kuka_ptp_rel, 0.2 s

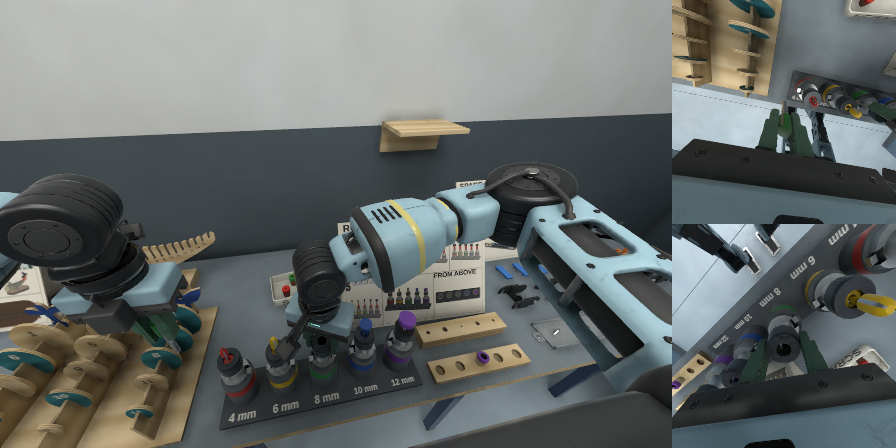R joints 106 18 -106 115 90 -74 122, 333 -29 149, 0 1 -100, 44 90 1, 41. L joints 116 53 -95 129 103 -91 75, 330 211 274, 1 1 -100, -2 -100 -1, 15. Torso joints 513. Base. Head -10 36. Camera 105 -16 605, 80 -15 -58, -18 -98 0

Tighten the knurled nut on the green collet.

R: PTP_REL {A1 -0.36, A2 0.31, A3 0.40, A4 0.24, A5 -0.44, A6 -0.40, A7 23.84}
R: GRIP(31.6)
L: PTP_REL {A1 0.06, A2 -0.09, A3 0.02, A4 -0.05, A5 0.03, A6 -0.02, A7 0.04}
L: GRIP(0.0)
